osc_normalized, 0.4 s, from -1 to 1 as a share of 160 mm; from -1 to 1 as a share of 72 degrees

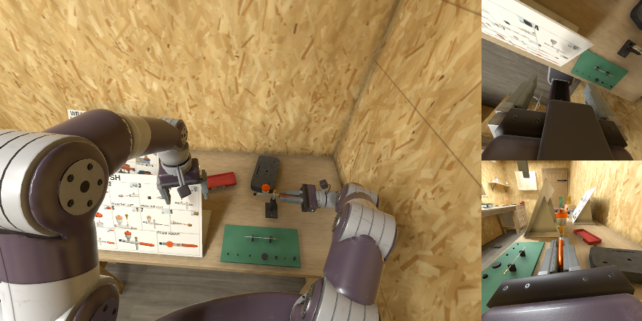R 477 -256 107, 25 97 1, 95 -25 17, 12. L 407 72 291, 0 0 -100, 0 -100 0, 94. Base. Camera 20 -15 812, 68 -12 -72, -17 -99 0

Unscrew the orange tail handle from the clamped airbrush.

[0.005, -0.002, -0.003, 0.003, -0.001, 0.001, 0.41, 0.002, 0.000, -0.001, 0.000, 0.000, 0.000, -1.00, 0.000, 0.000, 0.000]
